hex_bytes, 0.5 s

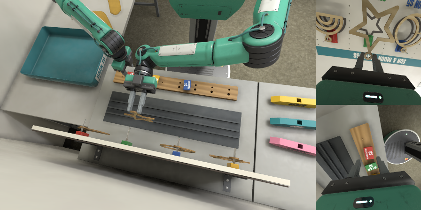R -251 741 446, 0 100 -1, 33 1 95, 50. L -161 565 182, -20 2 -98, 98 -3 -20, 26. Base. Camera 837, -13 94 32, 99 14 0

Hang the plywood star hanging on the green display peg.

8008008008008008008C47ED7EF9027FA7D47BDFFF800800800
